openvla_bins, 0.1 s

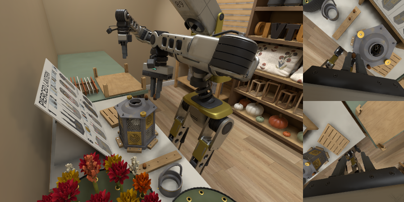R -157 -272 977, 0 88 48, -1 -48 88, 45. L 16 -26 668, -8 93 35, -84 -26 49, 14. Base. Camera 546, 0 -88 -48

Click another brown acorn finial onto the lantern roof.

128 128 128 128 128 128 105 127 133 134 128 128 128 0 128 128 128
